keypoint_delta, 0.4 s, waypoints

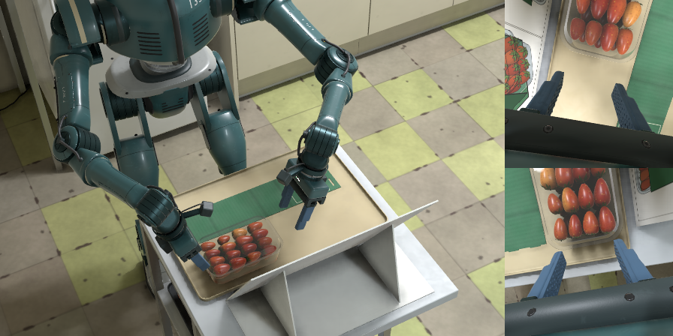R -177 1453 1136, 31 93 17, 46 1 -89, 64. L 36 1453 1243, -31 94 -16, -46 0 89, 64. Base. Camera 2326, -3 72 69, 100 4 0

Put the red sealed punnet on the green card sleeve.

R490510498500499501500499501 L491509498499500500499500500 B499500500
